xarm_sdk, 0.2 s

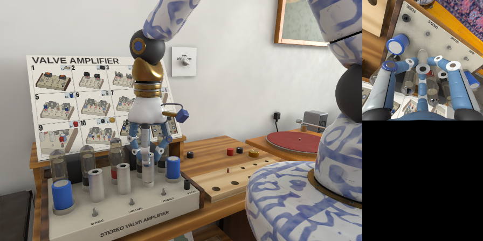R 393 272 929, 1 2 -100, -1 100 2, 22, tips 0 -18 145, 17 10 146, -17 9 146. Base. Camera -84 456 1151, 84 -48 -25, -49 -87 1
arm.set_servo_cartesian([392.7, 272.4, 929.1, 179.0, 0.6, -179.5])
arm.set_gripper_position(131)
arm.move_thumb(0.0, -18.2, 145.3)
arm.move_index(16.6, 9.7, 145.8)
arm.move_middle(-16.9, 9.3, 145.5)
base.move(0.0, 0.0, 0.0)

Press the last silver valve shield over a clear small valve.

arm.set_servo_cartesian([393.7, 273.0, 925.4, 179.2, 0.2, -179.4])
arm.set_gripper_position(121)
arm.move_thumb(0.0, 10.0, 127.5)
arm.move_index(-20.0, -10.4, 115.0)
arm.move_middle(19.0, -10.5, 115.6)
base.move(0.1, 0.1, 0.0)
